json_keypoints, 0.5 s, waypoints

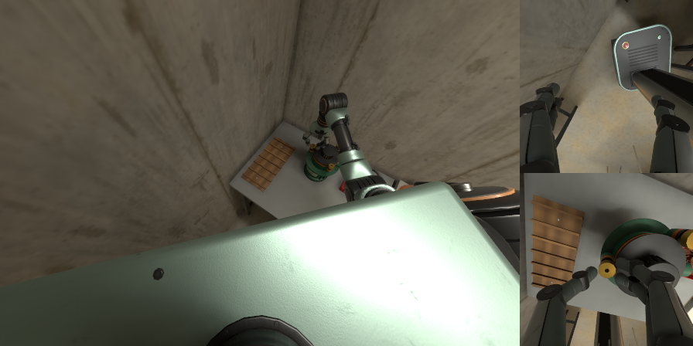R 509 -364 202, -1 0 -100, -48 -88 0, 25, tips 0 -21 145, 12 21 146, -12 20 146. L 70 275 53, 0 0 -100, -27 -96 0, 126, tips 0 75 146, 12 -74 147, -12 -74 147. Base. Camera 111 -15 867, 42 -10 -90, -23 -97 0
{"right": {"points": [509.3, -364.7, 322.4, 519.4, -344.7, 202.4, 497.9, -384.2, 202.4], "thumb": [0.0, -21.4, 144.7], "index": [11.5, 21.2, 146.4], "middle": [-11.5, 20.2, 145.9]}, "left": {"points": [69.9, 274.8, 173.3, 50.2, 204.6, 53.2, 89.5, 345.3, 53.4], "thumb": [0.0, 75.0, 145.5], "index": [11.5, -73.6, 146.7], "middle": [-11.5, -73.9, 146.8]}, "base": [0.0, 0.0, 0.000]}

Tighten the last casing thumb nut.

{"right": {"points": [506.9, -364.6, 322.2, 491.4, -345.1, 202.3, 521.1, -383.2, 202.0], "thumb": [0.0, -23.1, 145.6], "index": [11.5, 21.9, 146.4], "middle": [-11.5, 22.3, 146.8]}, "left": {"thumb": [0.0, 75.2, 145.4], "index": [11.5, -74.1, 146.5], "middle": [-11.5, -74.0, 146.7]}, "base": [-0.1, 0.0, 0.000]}
